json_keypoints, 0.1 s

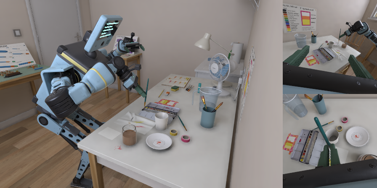R 551 -274 201, 65 9 -75, 9 -100 -4, 6. L 418 236 342, 48 -86 -19, -88 -48 -6, 110. Base. Camera 674 -1133 573, -14 91 -39, 99 15 -1
{"right": {"points": [472.3, -284.7, 291.8, 549.4, -261.5, 201.9, 551.7, -287.0, 200.9]}, "left": {"points": [360.6, 339.1, 364.6, 361.2, 205.3, 337.9, 475.2, 267.3, 345.9]}, "base": [0.0, 0.0, 0.000]}

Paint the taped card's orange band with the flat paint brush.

{"right": {"points": [455.6, -350.9, 292.0, 527.1, -323.5, 199.0, 531.1, -343.1, 198.4]}, "left": {"points": [360.7, 338.9, 364.5, 361.3, 205.0, 337.8, 475.3, 267.1, 345.7]}, "base": [0.2, 0.0, 0.000]}
